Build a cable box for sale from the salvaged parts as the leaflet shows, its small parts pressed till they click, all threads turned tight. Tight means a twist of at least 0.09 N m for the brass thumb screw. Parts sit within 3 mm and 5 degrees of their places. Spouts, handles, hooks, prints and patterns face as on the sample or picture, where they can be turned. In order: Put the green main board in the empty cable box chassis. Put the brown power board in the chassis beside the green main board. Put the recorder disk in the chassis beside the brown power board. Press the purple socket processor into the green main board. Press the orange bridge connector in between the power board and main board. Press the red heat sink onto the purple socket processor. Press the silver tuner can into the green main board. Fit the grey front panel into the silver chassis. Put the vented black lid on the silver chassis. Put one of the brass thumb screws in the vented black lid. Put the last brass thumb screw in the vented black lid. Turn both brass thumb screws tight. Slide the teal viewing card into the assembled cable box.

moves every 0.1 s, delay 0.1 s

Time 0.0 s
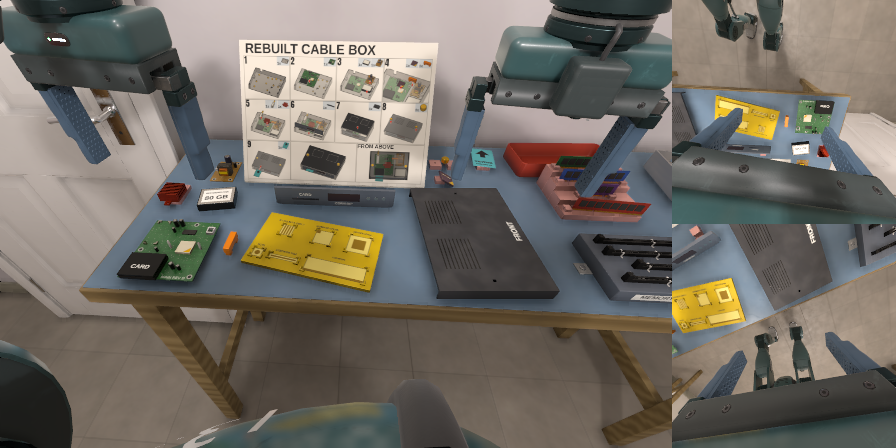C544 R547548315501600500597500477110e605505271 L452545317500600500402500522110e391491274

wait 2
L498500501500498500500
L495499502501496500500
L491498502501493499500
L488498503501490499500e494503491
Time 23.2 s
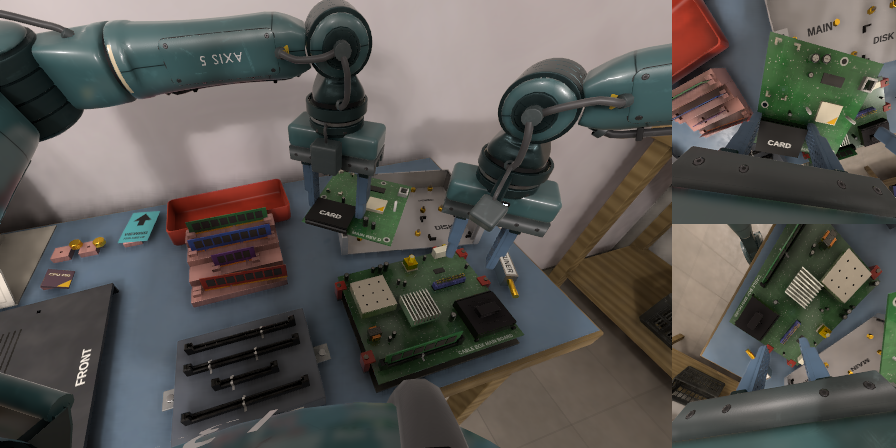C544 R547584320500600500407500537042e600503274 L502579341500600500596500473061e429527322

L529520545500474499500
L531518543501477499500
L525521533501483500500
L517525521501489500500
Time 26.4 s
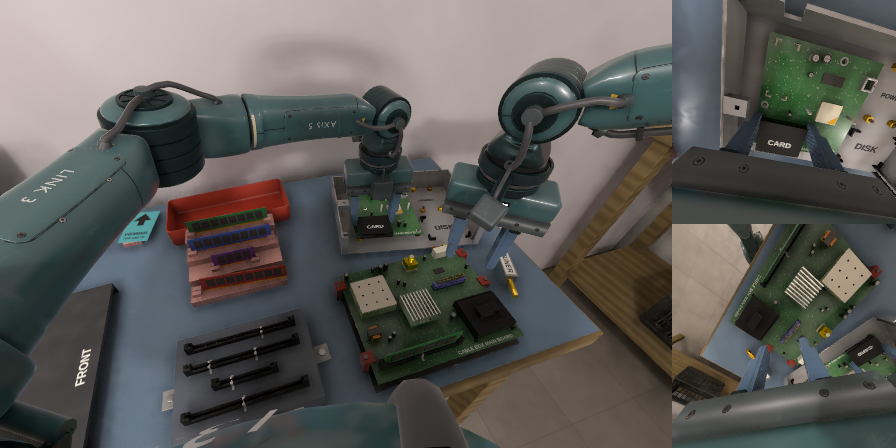C544 R547584320500600500407500537042e600503274 L517606361500600501599500511061e451541325

hold
hold
L500501500
L500501500500500501510
L500500500500500501507
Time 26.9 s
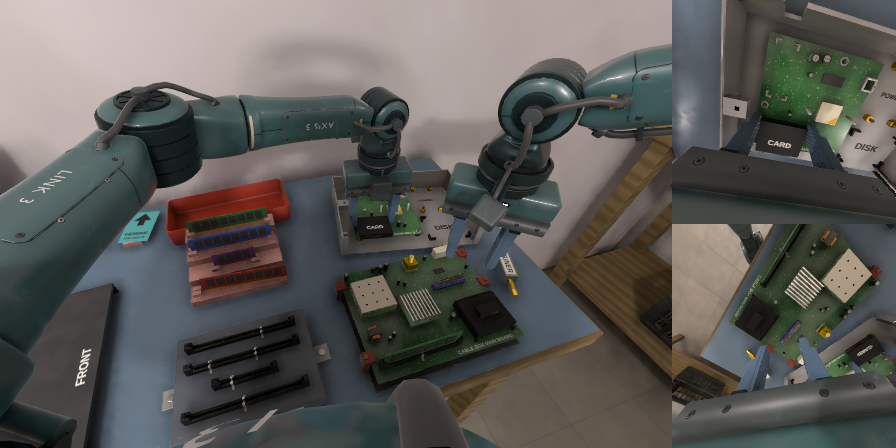C544 R547584320500600500407500537042e600503274 L517606361500600501599500511064e451541325

hold
hold
L500497500
L500484500
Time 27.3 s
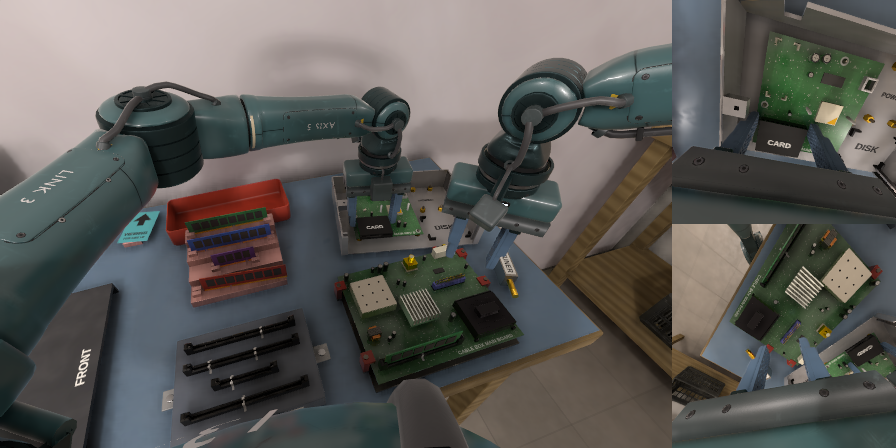C544 R547584320500600500407500537042e600503274 L517606360499600501599501511068e451541325

L498470498500503500500
L489463488500518500500
L480461477500535500500
L473463470500545500500
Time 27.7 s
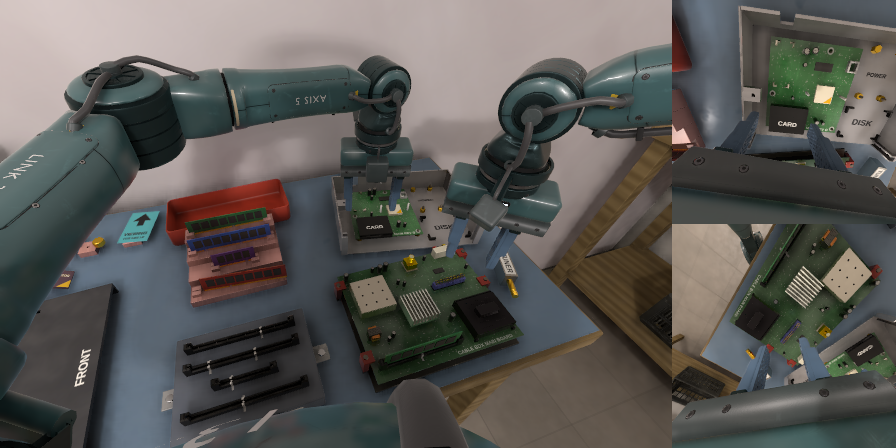C544 R547584320500600500407500537042e599503274 L513591356499600501599501484068e443533325

L471467467500550500500
L472469467500552500500
L474471468499552500500e468487492
L481477471499551500500e477490493
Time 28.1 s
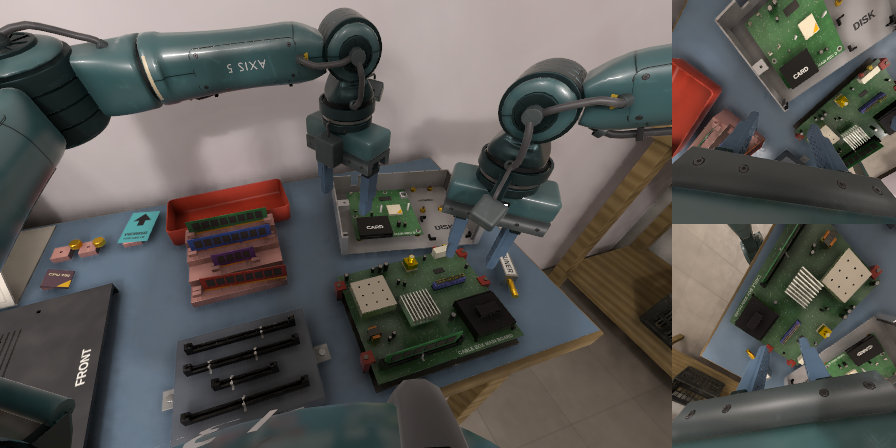C544 R547584320500600500407500537042e600503274 L501577342500600501560501420068e427527322

L489484475499551500500e488496496
L498492480499549501500e497499499
L504498485500543501500
L504506491500526500500
